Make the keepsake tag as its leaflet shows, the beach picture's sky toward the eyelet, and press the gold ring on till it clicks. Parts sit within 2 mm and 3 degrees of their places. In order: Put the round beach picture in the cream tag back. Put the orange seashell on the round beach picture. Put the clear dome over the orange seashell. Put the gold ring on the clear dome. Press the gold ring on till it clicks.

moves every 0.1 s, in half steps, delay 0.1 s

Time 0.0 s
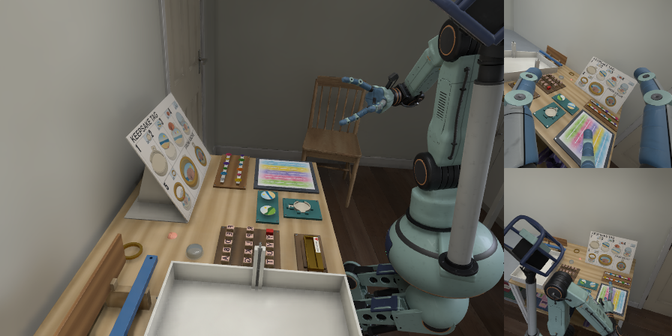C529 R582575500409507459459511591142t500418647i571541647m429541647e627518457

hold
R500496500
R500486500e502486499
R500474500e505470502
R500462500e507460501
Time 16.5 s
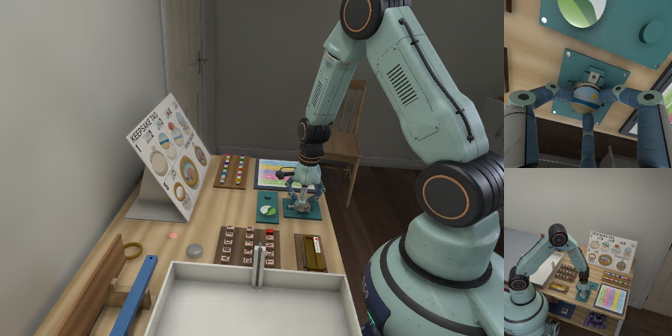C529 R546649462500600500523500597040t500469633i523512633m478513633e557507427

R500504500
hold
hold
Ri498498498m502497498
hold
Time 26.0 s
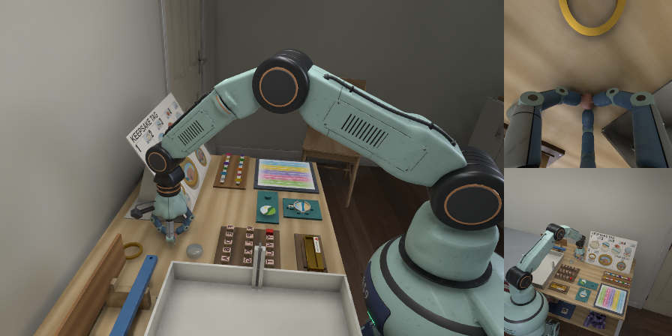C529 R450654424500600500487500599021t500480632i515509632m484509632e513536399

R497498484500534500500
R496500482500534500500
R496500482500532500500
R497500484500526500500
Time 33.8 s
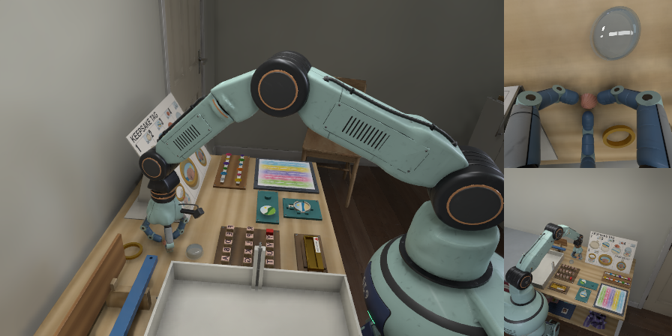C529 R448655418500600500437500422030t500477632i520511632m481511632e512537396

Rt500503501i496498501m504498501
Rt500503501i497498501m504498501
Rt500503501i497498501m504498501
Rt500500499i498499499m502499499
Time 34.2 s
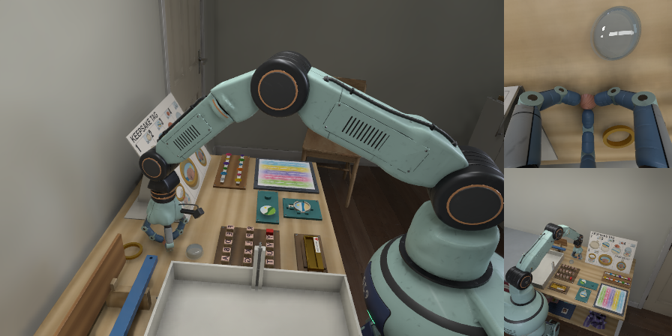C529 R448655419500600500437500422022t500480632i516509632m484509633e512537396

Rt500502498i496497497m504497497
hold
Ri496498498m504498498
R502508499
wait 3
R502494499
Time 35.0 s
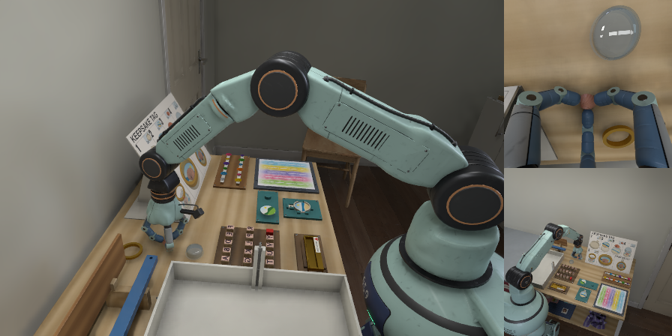C529 R447655418500600500437500422022t500479632i516509632m484509632e512537396

R504478500500502500500
R517464508500510500500
R535462515500520500500
R556468525500532500500
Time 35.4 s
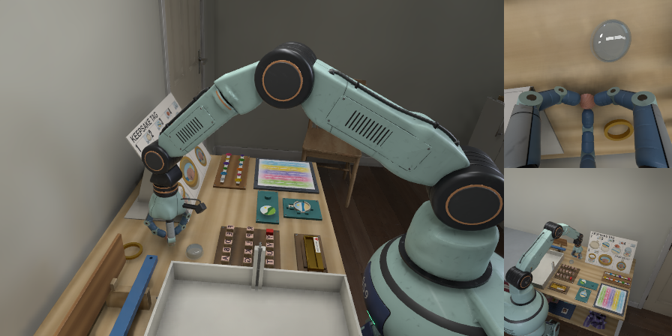C529 R450650419500600500433500426022t500479632i516509632m484509632e514533396

R575476534499544498500
R586482538499550498500
R586486540499550498500
R588490539499552498500
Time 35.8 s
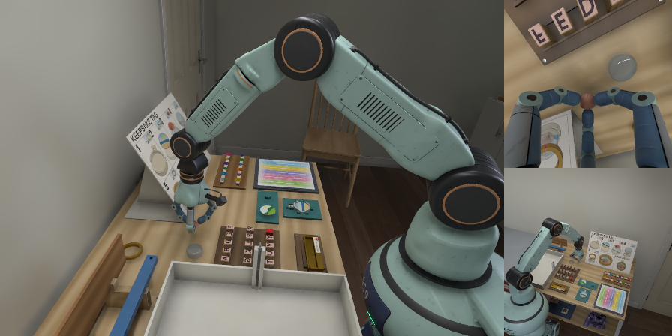C529 R467644427499600500413499452022t500479632i516509632m484509632e522521400

R588492539501552497500
R589492541501552497500
R587494541500552500500
R587496541500550500500
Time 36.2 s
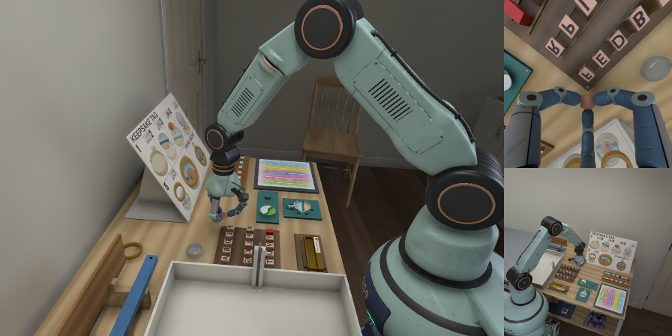C529 R486642435500600500401500489022t500479632i516509632m484509632e531512404

R588498539499550498500
R587498537499552498500
R589500541499552498500
R589500541501552497500
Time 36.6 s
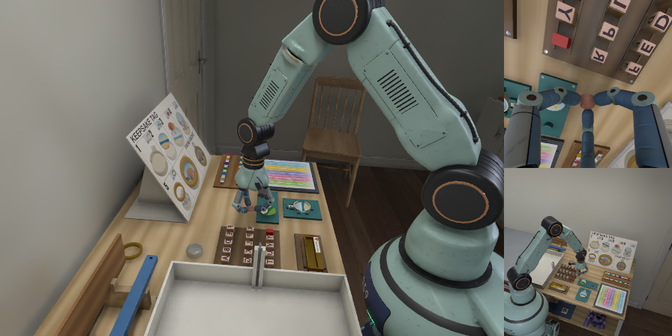C529 R505642444500600500404500528022t500479632i516509632m484509632e539507409

R589502541501552497500
R586502540500550500500
R586504540500550500500
R583504537501548497500
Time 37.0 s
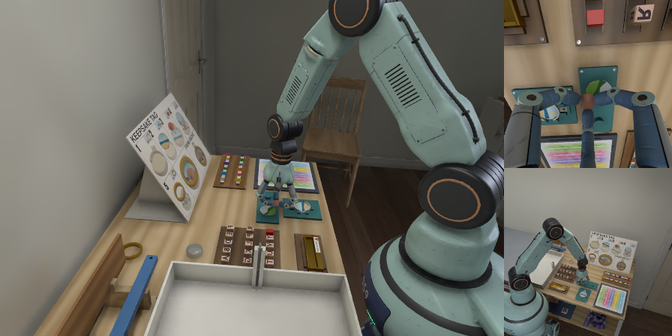C529 R525642453499600499423500563022t500479632i516509632m484509632e548504415

R580506536501546497500
R570508532500540500500
R558510526500534500500
R541514517501524497500
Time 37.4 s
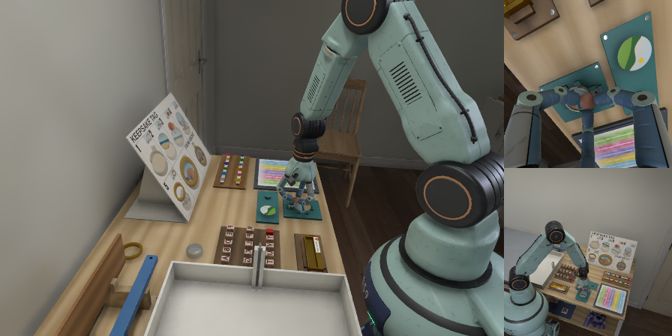C529 R541644460499600500447500585022t500479632i516509632m484509632e556503422

R522518510501514497500
R509512505
R503504503
hold
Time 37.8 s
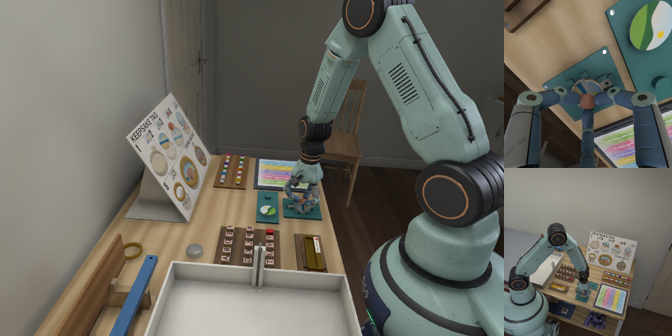C529 R546646462500600500455500590022t500479632i516509632m484509632e557505426

hold
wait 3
R499510498500502500500
R498520496
R497520499
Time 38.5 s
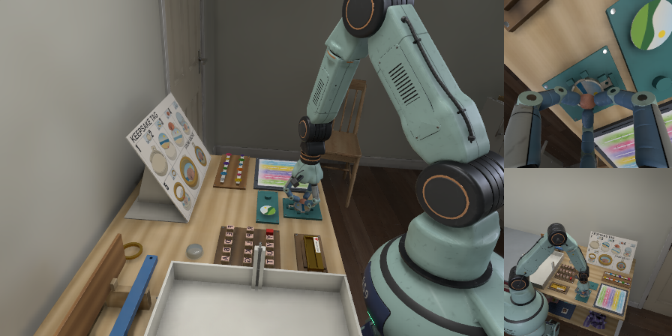C529 R546647462500600500456500590022t500479632i516509632m484509632e557505426

R498510501
R500504500
hold
hold
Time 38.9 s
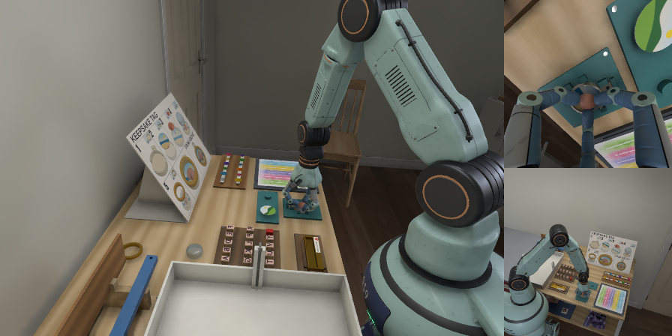C529 R546650462500600500456500590022t500479632i516509632m484509632e556507427

hold
hold
hold
R503500501
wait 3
Rt500501500i498499499m502499499
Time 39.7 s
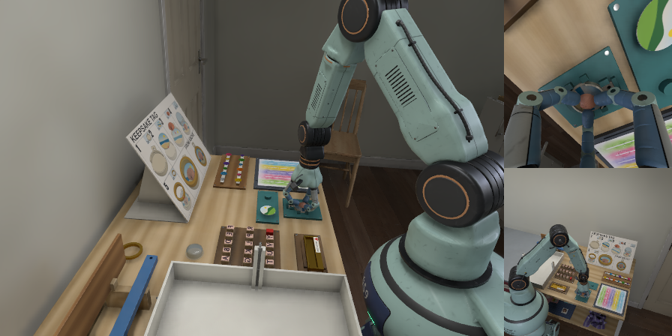C529 R546650462500600500456500590022t500479632i516509632m484509632e556507428

Rt500501500i499500500m501500500
Rt500498500i502501500m498501500
Rt500495500i504502500m496502500
Rt500493500i507504500m492504500
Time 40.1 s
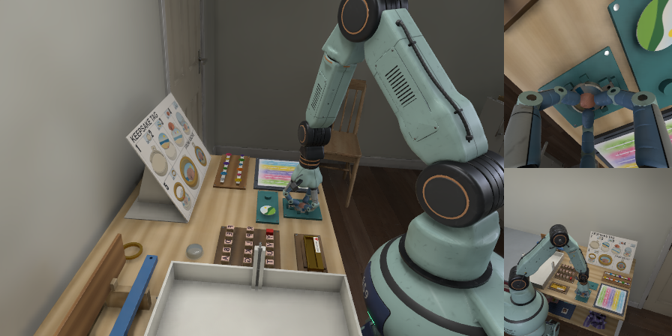C529 R546650462500600500456500590024t500478632i517509632m484509632e556507428

Rt500496500m494504500
hold
hold
hold
hold
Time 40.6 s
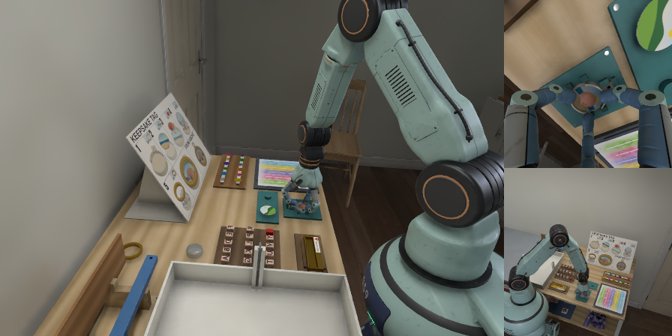C529 R546650462500600500456500590038t500473632i523513632m477513632e556507428

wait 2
R500498500
R500494500
R501488502
R504482505
R507474510
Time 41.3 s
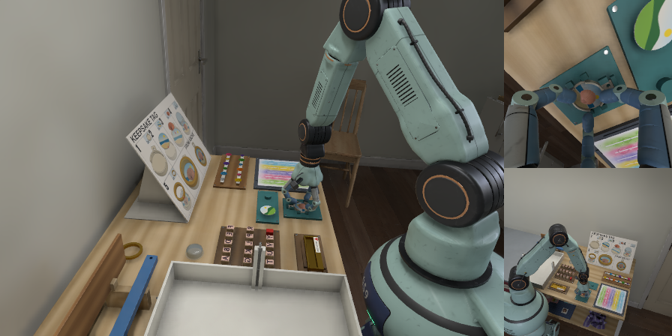C529 R546648462500600500456500590038t500473632i523513632m477514632e557506427

R508470514
R509474516
R511480515
R507488510
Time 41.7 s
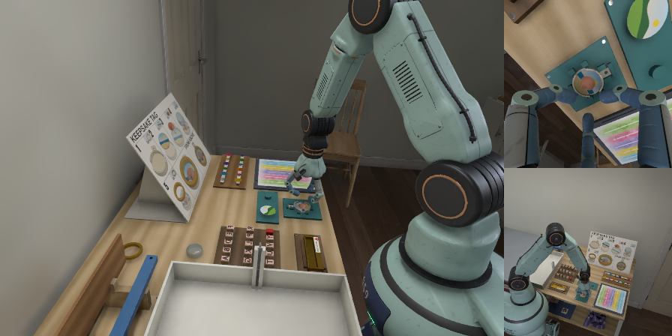C529 R548642465500600500456500590038t500473632i523513632m477514632e560503425

hold
hold
hold
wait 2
R496494495506500499500t500493503i508505504m492504504
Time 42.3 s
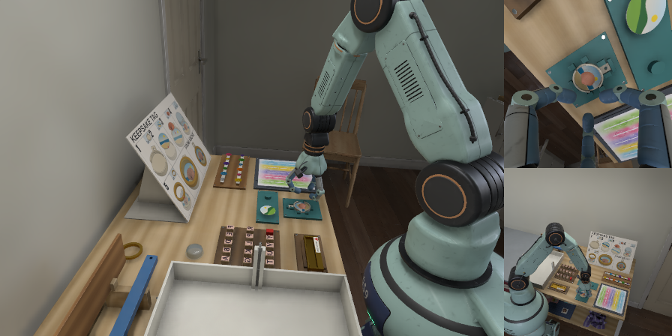C529 R549641466500600500456500590038t500473632i523513632m477514632e561502425

R486488489515500500500t500492503
R477486480525498502500i506504503
R468486473529496506500
R458490466526496514500
